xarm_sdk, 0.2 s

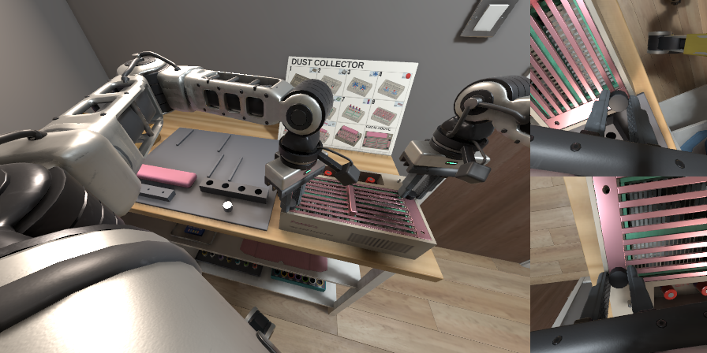R 526 -51 912, 0 0 -100, -49 87 0, 23. L 334 155 911, 0 0 -100, -97 26 0, 24. Base. Head 37 44. Camera 105 50 1224, 57 44 -69, 61 -79 0
right.set_servo_cartesian([525.6, -50.7, 912.1, 179.9, 0.2, -150.8])
right.set_gripper_position(181)
left.set_servo_cartesian([334.3, 154.5, 911.2, 179.7, 0.2, -104.9])
left.set_gripper_position(182)
base.move(0.0, 0.0, 0.0)
head.move(37.4, 43.9)

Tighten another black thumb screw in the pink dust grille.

right.set_servo_cartesian([525.5, -50.6, 912.1, 179.9, 0.2, -179.4])
right.set_gripper_position(125)
left.set_servo_cartesian([334.5, 154.5, 911.2, 180.0, 0.1, -133.1])
left.set_gripper_position(112)
